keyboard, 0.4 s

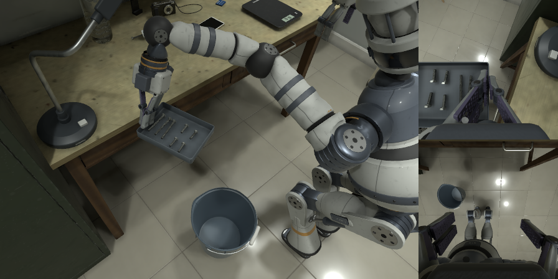R 404 504 801, 0 100 0, 76 0 65, 120. L -146 603 503, -21 91 -36, -88 -1 48, 2. Camera 1443, 3 81 59, 100 -4 0

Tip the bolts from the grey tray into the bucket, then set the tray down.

L> r1 s3 q1 x2
